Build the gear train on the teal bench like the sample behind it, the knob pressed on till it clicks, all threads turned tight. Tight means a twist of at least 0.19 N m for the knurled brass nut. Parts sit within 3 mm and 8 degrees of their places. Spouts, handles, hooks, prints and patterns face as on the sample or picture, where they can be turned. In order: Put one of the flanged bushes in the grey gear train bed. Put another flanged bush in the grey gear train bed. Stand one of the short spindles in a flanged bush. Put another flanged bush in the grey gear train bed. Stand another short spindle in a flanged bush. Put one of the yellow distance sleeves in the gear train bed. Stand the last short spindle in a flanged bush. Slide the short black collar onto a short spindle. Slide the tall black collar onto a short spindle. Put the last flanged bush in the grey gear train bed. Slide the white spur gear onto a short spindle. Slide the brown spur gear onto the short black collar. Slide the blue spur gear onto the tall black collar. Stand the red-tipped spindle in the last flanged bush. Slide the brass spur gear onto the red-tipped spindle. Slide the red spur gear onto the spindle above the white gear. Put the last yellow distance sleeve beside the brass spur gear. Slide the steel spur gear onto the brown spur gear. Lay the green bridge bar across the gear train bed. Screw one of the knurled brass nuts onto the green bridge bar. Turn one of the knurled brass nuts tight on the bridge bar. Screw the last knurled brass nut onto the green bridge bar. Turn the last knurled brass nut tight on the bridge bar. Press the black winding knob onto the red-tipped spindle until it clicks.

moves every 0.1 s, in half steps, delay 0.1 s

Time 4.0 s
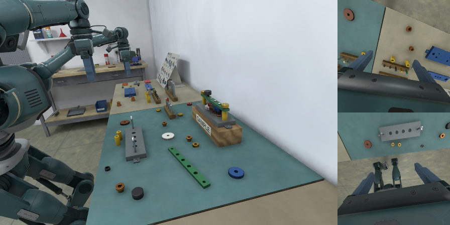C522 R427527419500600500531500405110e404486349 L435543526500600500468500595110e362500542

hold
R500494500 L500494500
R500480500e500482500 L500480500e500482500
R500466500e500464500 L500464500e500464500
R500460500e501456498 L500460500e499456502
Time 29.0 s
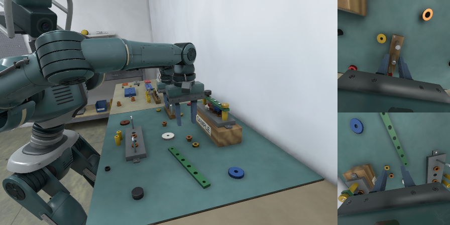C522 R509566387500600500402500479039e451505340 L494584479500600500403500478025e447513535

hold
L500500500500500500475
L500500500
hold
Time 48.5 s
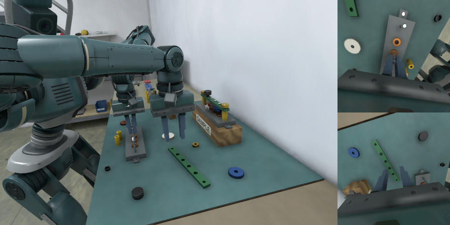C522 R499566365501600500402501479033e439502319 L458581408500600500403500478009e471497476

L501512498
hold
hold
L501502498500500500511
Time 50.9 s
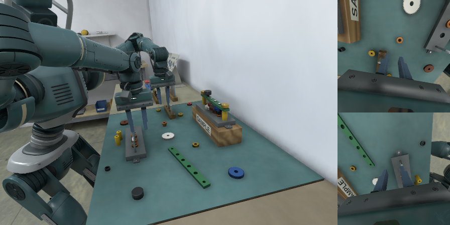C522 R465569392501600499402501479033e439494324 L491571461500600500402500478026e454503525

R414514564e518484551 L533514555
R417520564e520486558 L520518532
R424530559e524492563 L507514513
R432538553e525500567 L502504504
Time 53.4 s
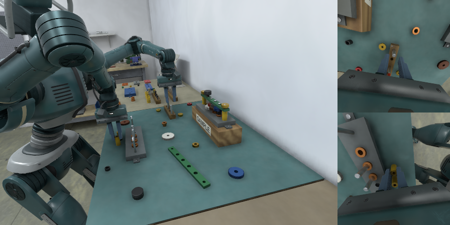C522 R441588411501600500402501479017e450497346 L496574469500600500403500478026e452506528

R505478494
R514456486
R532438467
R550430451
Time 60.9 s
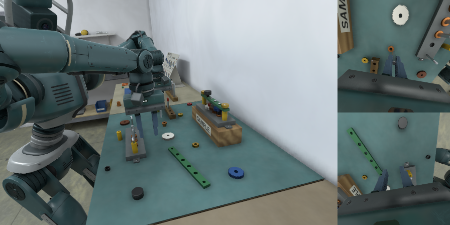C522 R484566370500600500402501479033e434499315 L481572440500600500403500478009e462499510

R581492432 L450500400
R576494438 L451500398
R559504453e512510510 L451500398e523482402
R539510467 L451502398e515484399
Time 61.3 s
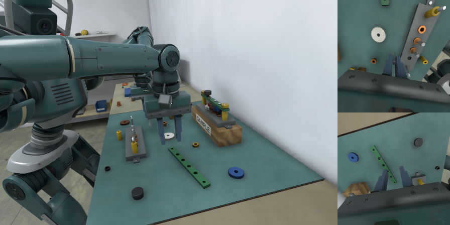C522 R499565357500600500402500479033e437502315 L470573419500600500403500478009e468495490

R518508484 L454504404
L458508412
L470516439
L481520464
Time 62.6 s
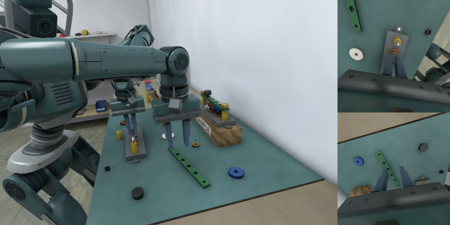C522 R501566355501600500402501479033e437503316 L460578399500600500403500478009e470497469

L500512500
L500512500
L500512500
L500512500
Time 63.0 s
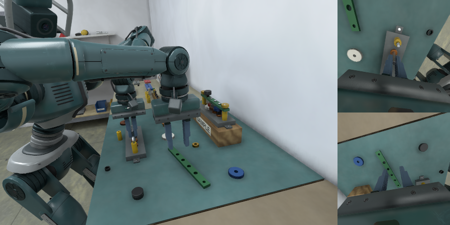C522 R501566355501600500402501479033e437503316 L460580399500600500403500478009e471498468

L500512500
L500512500498500499500
L500510500
L500506500
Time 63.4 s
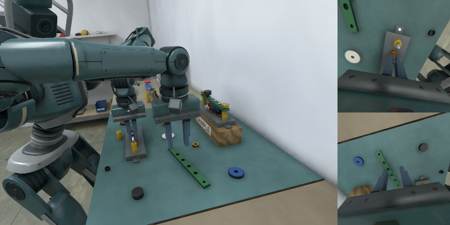C522 R501566355501600500402501479033e437503316 L460583399501600499403500478009e471499468

hold
hold
L500500500500500500511
hold
hold
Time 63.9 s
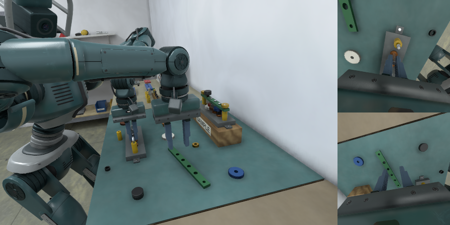C522 R501566355501600500402501479033e437503316 L460583399501600499402500478014e471499468

hold
L500498500
L500482500
L503460503
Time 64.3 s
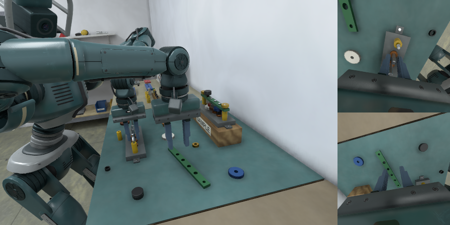C522 R501566355501600500402501479033e437503316 L460583399501600499402500478020e471499468

L511444514
L522440530502500501513
L540448553e490478564
R499500502 L554466573e490488579
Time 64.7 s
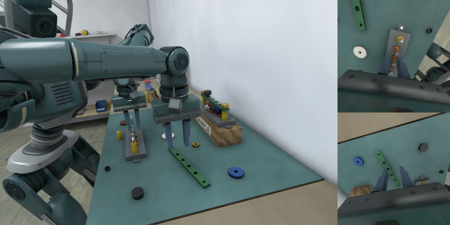C522 R501566355501600500402501479033e437503316 L464571403500600500402500478030e469494477

R482506506 L562480582500500500500
R460512511 L565488581
R432520517 L567494583
R411526523 L568498584
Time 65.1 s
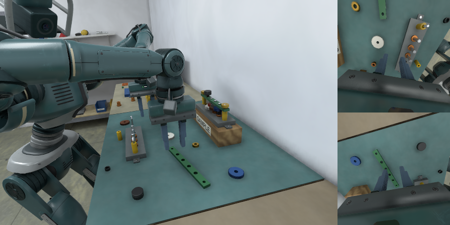C522 R495568357501600500402501479033e434503312 L478567420500600499402500478033e467496495

R403530527e470494473 L570500582
R400532527 L570500582
R400532527 L570500582e484516549
R400530527 L571500581e484510539
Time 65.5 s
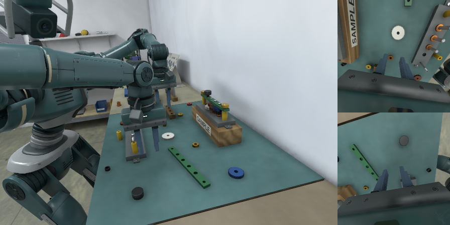C522 R475575363501600500402501479033e427502306 L493567438500600499403500478033e464500508

R402530526 L573500578
R402534526 L572500576
R406536527 L573502578
R416536524e508502506 L573502578
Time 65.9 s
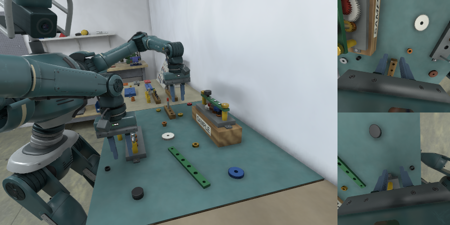C522 R454582369501600500402501479033e425503304 L508567455500600500403500478033e462503514

R438534516 L575506576
R461530510 L575512576
R483520505 L573526572
L569540567
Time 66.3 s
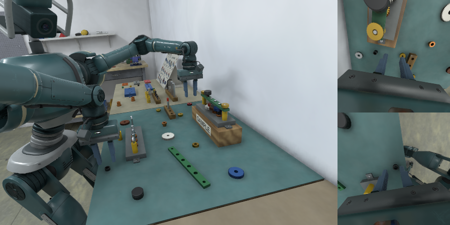C522 R442588373501600500402501479033e427504305 L524569471500600500403500478033e464508514

L558558552
L544572538
L525566520
L509552508
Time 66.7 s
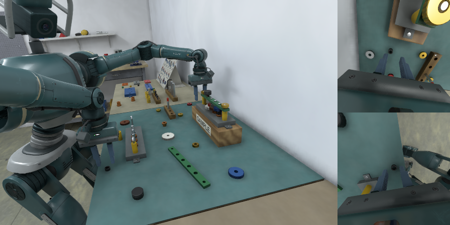C522 R442589373501600500402501479033e427505305 L535582482500600500403500477033e468516510

L502526501
L500510500
hold
hold
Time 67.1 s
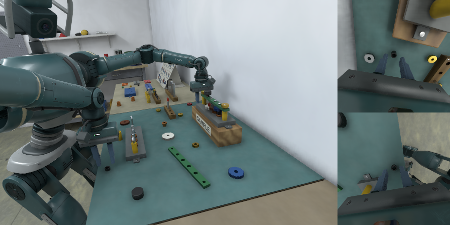C522 R442589373501600500402501479033e427505305 L536587482500600500403500478033e468518510

R500512500
R497524500
R497526500
R498520499
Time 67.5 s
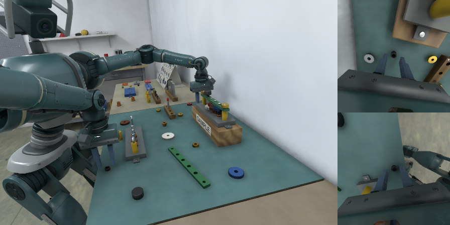C522 R442592373501600500402501479033e429507306 L536587482500600500403500478033e468518510

R500512500
R500508500
hold
R500502500
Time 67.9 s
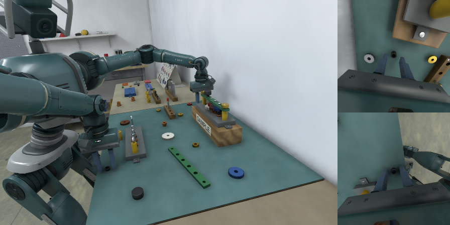C522 R442595373501600500402501479033e430508306 L536587482500600500403500478033e468518510

R500500500500498500467
hold
R500500500500500500500
hold
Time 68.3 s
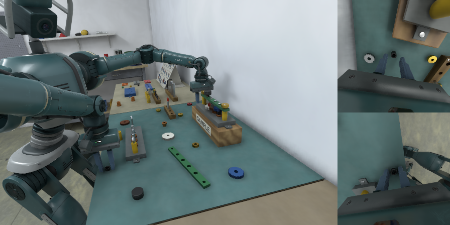C522 R442595373501600500402501478017e430508306 L536587482500600500403500478033e468518510

hold
hold
R502496501
R500478503
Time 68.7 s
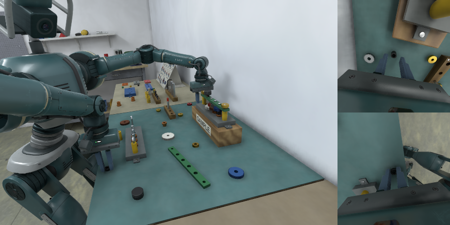C522 R442594373501600500402501478016e430508306 L536587482500600500403500478033e468518510

R503454505
R509430518e491456511
R518416535
R526426560 L500500500
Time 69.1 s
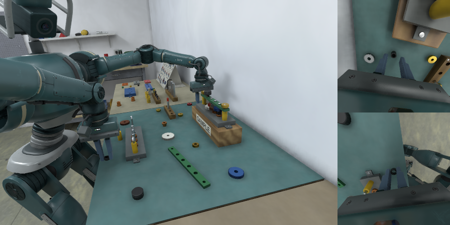C522 R444581377501600500402501478016e428500308 L536587482500600500403500478033e468518510

R535446577
R541468590
R544482595e555484591
R541494590e548490590
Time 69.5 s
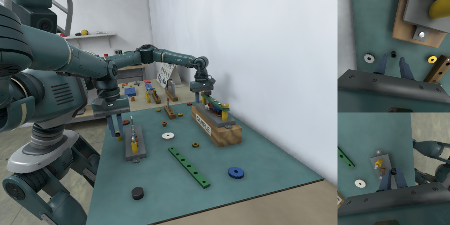C522 R453572395500600499402500478016e440494325 L536587482500600500403500478033e468518510

R535500580
R526512557
R515518533
R506514512
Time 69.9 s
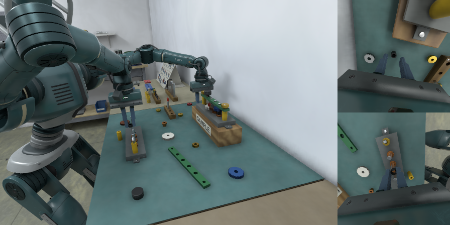C522 R459574408501600500402500478016e447495337 L536587482500600500403500478033e468518510

R502506501
hold
hold
hold
R500504500
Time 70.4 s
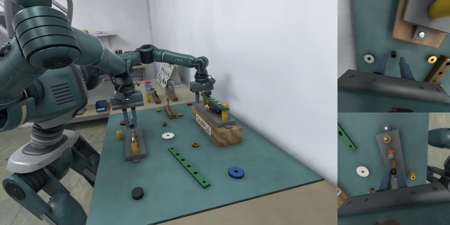C522 R459575408501600500402501478016e447496338 L536587482500600500403500478033e468518510

R500508500
R500510500
R500510500
R500512500
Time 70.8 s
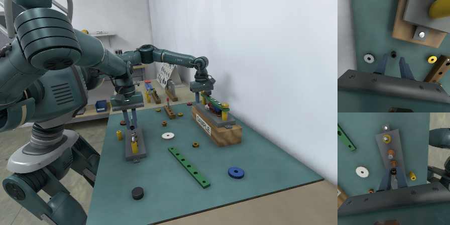C522 R459576408501600500402501478016e447497338 L536587482500600500403500478033e468518510

R500512500
R500512500
R500512500
R498512499
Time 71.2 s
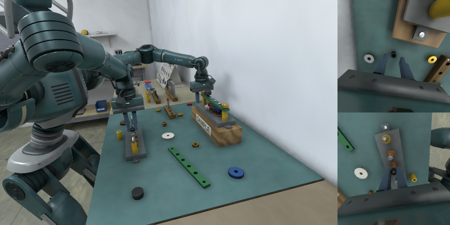C522 R459579408501600500402501478016e448498338 L536587482500600500403500478033e468518510

R498510499
R500512500
R500512500
R500512500
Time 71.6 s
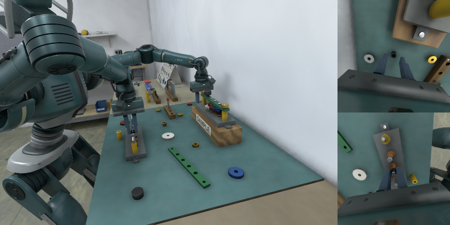C522 R459582408501600500402501478016e449499339 L536587482500600500403500478033e468518510

R499510502
R499510502
R500512500
R500512500
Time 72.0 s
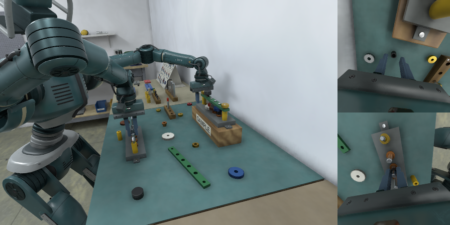C522 R459584408501600500402501478016e449501339 L536587482500600500403500478033e468518510

R500512500
R500512500
R500512500
R500510500
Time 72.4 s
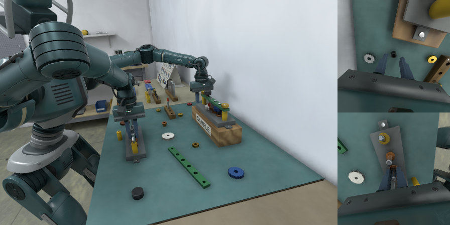C522 R459587408501600500402501478016e450502340 L536587482500600500403500478033e468518510

R500508500
R500506500
hold
hold
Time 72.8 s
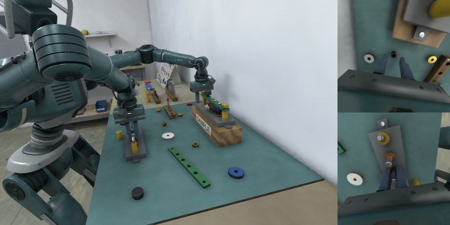C522 R459588408501600500402501478016e450503340 L536587482500600500403500478033e468518510

R500500500500500500511 L502516501
L502530501
L502532501
L500526500e504508495
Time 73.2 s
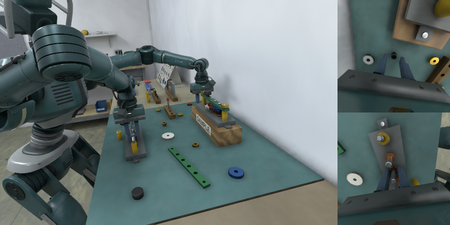C522 R459588408501600500402501478027e450503340 L536591482500600500403500478033e468520510

L500516500e504502495
R500500500 L500508500e503500497
L500504500
hold
